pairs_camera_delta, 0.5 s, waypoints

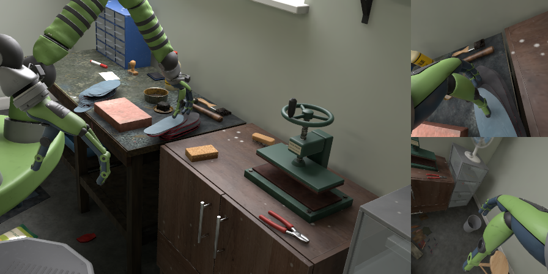R -271 67 937, -7 90 44, 98 14 -12, 118, tips 15 -28 141, 23 110 144, 6 110 144. L -105 -99 1959, -14 93 33, -52 21 -83, 68, tips 15 -1 145, 23 -90 144, 6 -79 143. Camera 849, 7 -90 -44

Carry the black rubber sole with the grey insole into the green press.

R: position x=+0 y=+0 z=+0 rotation rx=+0.0 ry=+0.0 rz=-0.1 | L: position x=-3 y=-19 z=-39 rotation rx=-7.5 ry=+12.5 rz=+13.6 grip=-31 thumb thumb_x=+0 thumb_y=-18 thumb_z=+2 index index_x=+0 index_y=+9 index_z=+0 middle middle_x=+0 middle_y=+12 middle_z=+0
